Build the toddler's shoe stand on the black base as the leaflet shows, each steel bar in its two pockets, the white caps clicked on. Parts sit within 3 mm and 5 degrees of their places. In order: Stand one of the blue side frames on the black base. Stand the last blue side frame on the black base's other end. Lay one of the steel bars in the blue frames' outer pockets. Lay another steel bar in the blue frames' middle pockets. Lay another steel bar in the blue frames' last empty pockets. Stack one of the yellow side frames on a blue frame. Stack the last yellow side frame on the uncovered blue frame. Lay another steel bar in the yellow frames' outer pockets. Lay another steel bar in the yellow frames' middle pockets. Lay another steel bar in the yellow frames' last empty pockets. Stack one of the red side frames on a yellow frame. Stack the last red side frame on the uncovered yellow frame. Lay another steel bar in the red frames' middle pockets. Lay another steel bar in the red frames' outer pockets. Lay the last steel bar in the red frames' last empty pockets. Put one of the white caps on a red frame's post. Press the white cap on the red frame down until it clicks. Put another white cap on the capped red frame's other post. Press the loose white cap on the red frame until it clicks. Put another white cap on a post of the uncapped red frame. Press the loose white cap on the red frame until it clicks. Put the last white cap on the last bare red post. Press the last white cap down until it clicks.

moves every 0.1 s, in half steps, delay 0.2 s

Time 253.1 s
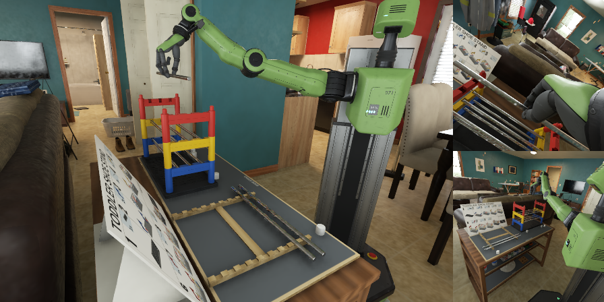C520 R445508482506600499416504447006t515538625i520560627m504559626r490540567e522496495

R502502499
R502514499e500516500
R500532500e500532500
R500548500e500544500
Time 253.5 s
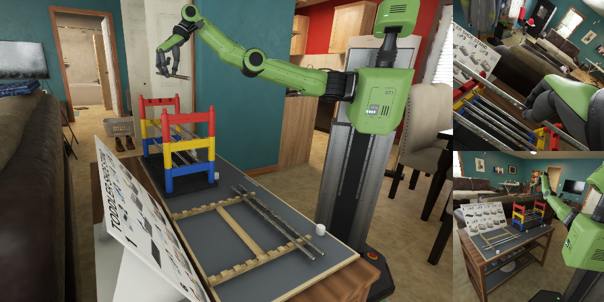C520 R445508482506600499416504446006t515538625i520560627m504559626r490540567e522497495

R502554499e500548500
R502554499e500548500
R504550500e500548500
R504548500e500548500
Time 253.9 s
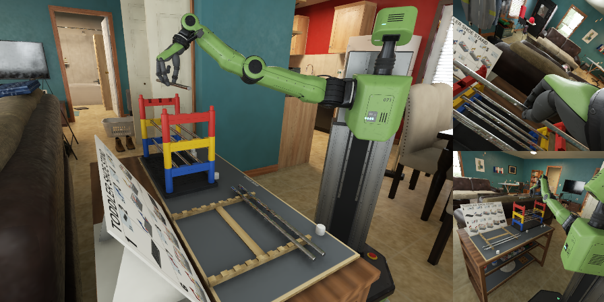C520 R444518482507600499416505446006t515538625i520560627m504559626r490540567e522507495

R503546501e500546500
R502538499e499546498
R502522499e499532498
Re499514498
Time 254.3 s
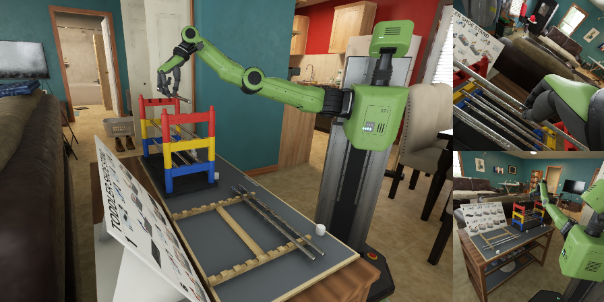C520 R444526482507600499416505446006t515538625i520560627m504559626r490540567e522514495

hold
hold
hold
hold
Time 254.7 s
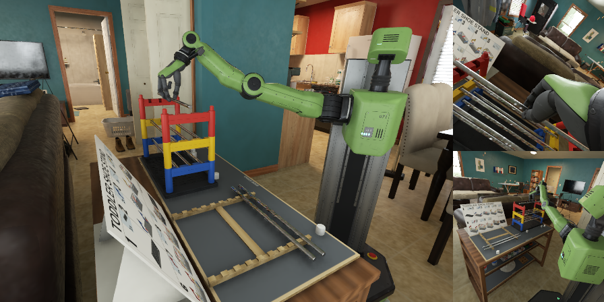C520 R445529482506600499416504446006t515538625i520560627m504559626r490540567e522518495

R500506500503502501500
R498512501504502500500
R498516501506502498500
R498516501505500496500
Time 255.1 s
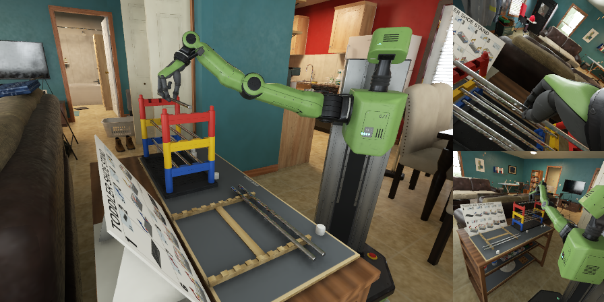C520 R444530482505600500415504447006t515538625i520560627m504559626r490540567e522520494

R500516500505500496500
R499514498
R500510496503500497500
R504506494
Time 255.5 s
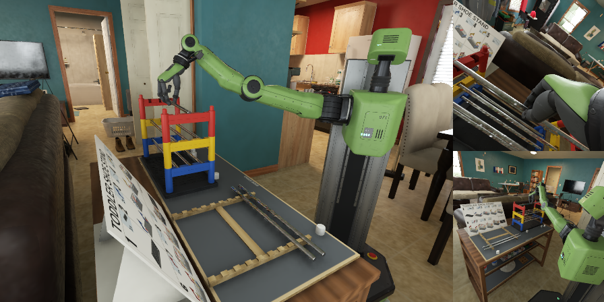C520 R444534482507600503415508448006t515538625i520560627m504559626r490540567e521521494

R504504494500500496500
R501508497498500494500
R498512501496500495500
R499512503496500495500
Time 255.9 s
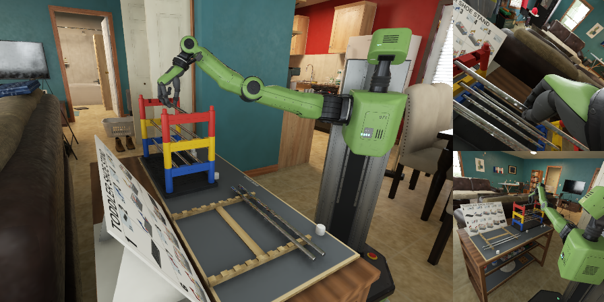C520 R445535481509600504415510448006t515538625i520560627m504559626r490540567e521521494

R501508502
R500504500
hold
hold
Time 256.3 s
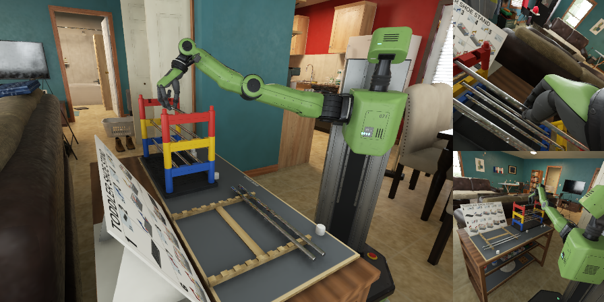C520 R445537481513599502416512447006t515538625i520559627m504559626r490540567e521519495

Rt499501500i500495499m500499500
Rt499500500i500499500m500499500
Rt500499500i500502500m500501500
Rt500499500i499503500m500503500
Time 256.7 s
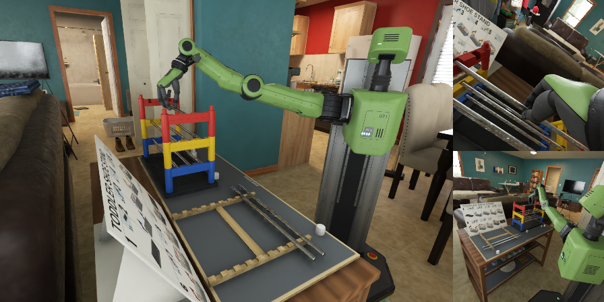C520 R445537481513599502416512447008t514536626i520560628m504559627r490540567e521519495

Rt500497499i499504499m500504499
Rt500492499i500507499m500507499
Rt500490499i502508499m501508499
Rt500493499i503505499m501504500
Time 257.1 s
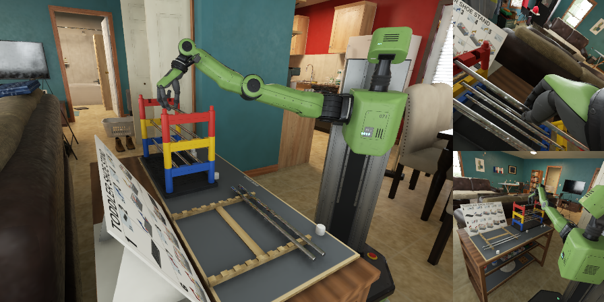C520 R444537481513599502416512447016t514532625i519564627m504564626r490540567e521519495

Ri503501499m501501500
Rt501500500m501499500
Ri501499500
hold
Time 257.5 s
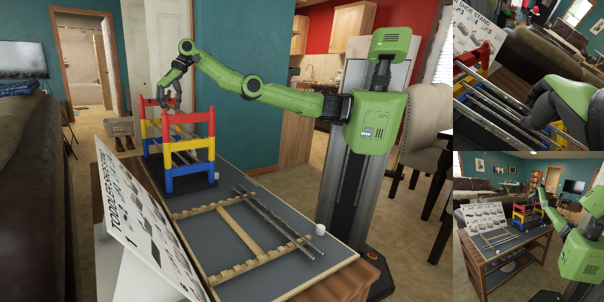C520 R444537481513599502416512447027t515526624i523568625m506568625r490540567e521519495

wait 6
R502496499
R502484499e500486500
R502466499e500468500
R500450500e500454500
R500442500e500450500
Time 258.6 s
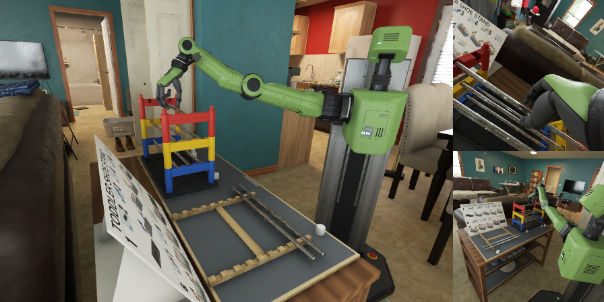C520 R445535481513599502416512447026t515526625i523568626m506567625r490540567e521519495

R500442500e500450500
R500446500e500452500
R500450500e500452500
R499454498e500452500
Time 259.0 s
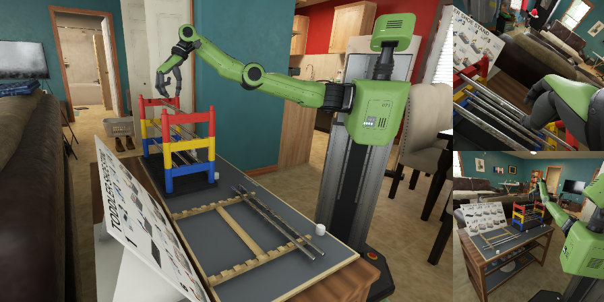C520 R445523481512599501416511448026t515526625i523568626m506567625r490540567e521507495

R497464499e501454502
R498478501e501468502
hold
hold
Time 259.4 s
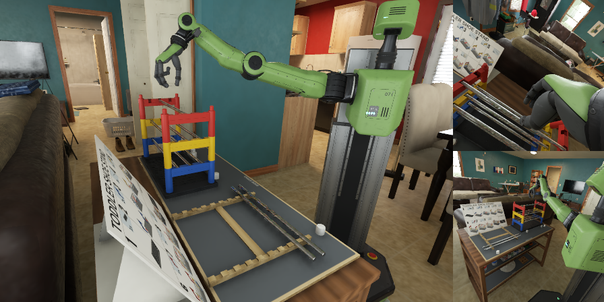C520 R445515481512599502416512447026t515526625i523568626m506567625r490540567e521498495

hold
hold
R502500495t500501500i500498500m500499500
R503508480504502499500t500503499r500500499
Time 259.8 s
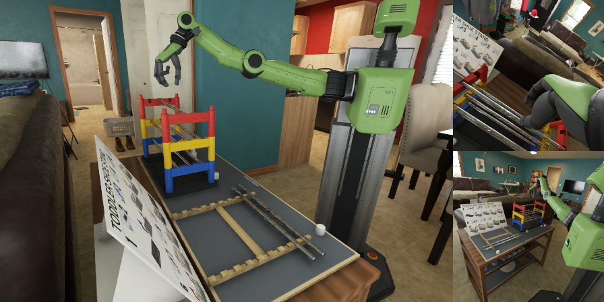C520 R444515481513599502416512447026t515526625i523568626m506567625r490540567e521498495

R504516458510504498500t501511497i500494498m500495498r500500498
R509528433518508497500t500502500i500498500m500499500r500500499
R517540415525510497500t500507499i500496499m500496499r500500499
R527550405527512498500t501512496i499493498m500494498r500500497
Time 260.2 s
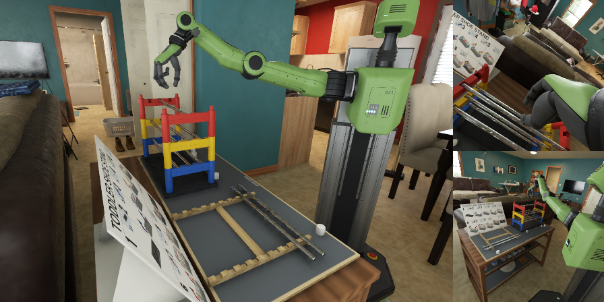C520 R445517476514599506415515450016t516532623i523563625m506564624r490540565e521499492

R537550403526512501500t500499500i500499500m500499500r500500501
R547534404519510506500t500501500i500499500m500499500r500501500
R556512403510506511500t499491503i501504502m500503502r500500502
R561488405502502516500
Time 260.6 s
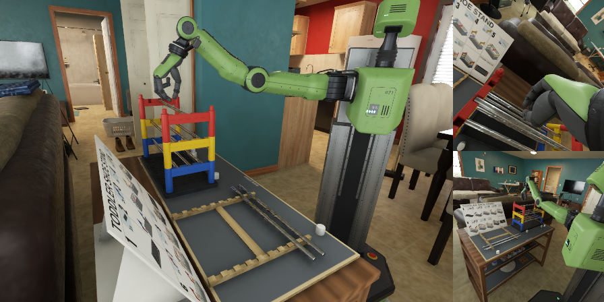C520 R452527455515596524411523461010t516536622i523560624m506562624r490540565e522514476

R564480408495500521500
R561500411495500521500i500501500r500500501
R559534416497498520500
R554564427500498513500
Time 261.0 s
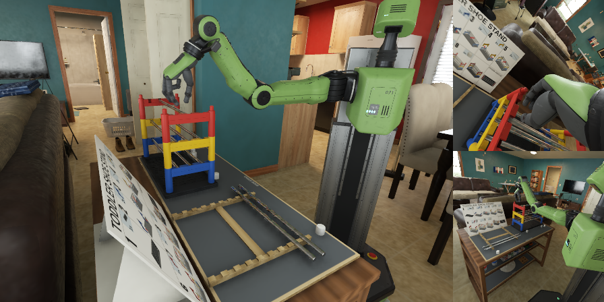C520 R462525438503597524408512462017t515531624i524563626m506563625r490540566e525523469

R552580438500500506500
R550590450503502501500
R549594459503502497500
R547598466504502494500
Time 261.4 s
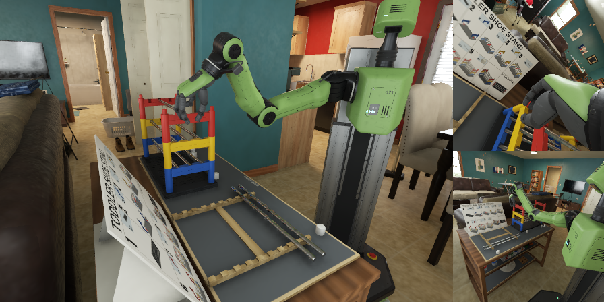C520 R473539424494597524408504462017t515531624i524563625m506563625r490540566e530538465

R549598471504502492500
R550600475503504490500
R553598481503504490500
R557596481503504490500
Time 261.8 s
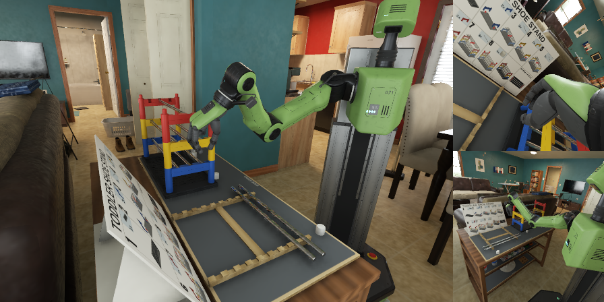C520 R483559418499596527407509464017t515531624i524563625m506563625r490540566e535552465

R564594483502502489500
R571588480500502489500
R576578476497500491500
R586560468491496493500
